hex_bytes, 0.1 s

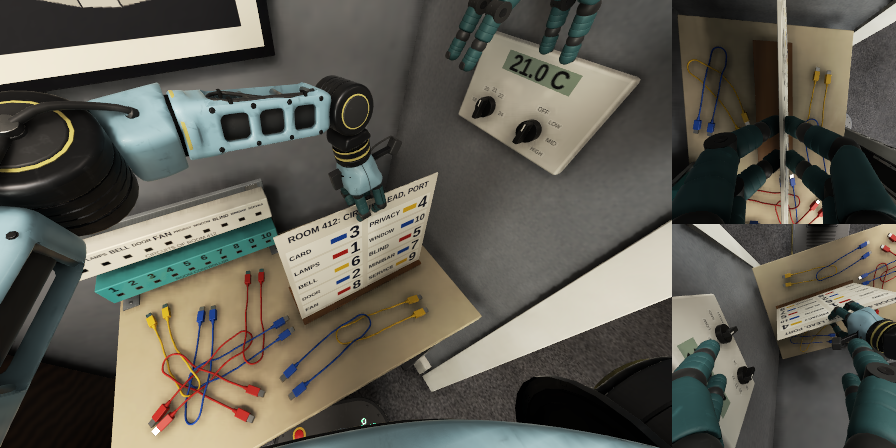R 218 105 364, 0 100 0, -99 0 -17, 112, tips 19 -66 131, 19 66 131, -19 66 131, -19 -66 131. L 61 382 349, 24 97 -1, 44 -12 -89, 0, tips 19 5 130, 19 -7 130, -19 -6 130, -19 6 130. Base. Camera 1451, 0 77 63, 100 0 0

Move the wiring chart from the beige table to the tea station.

800800800800800800000800800800800800800800800800800800800813877761800800800FFF800800800800800800800800800800800800800800800
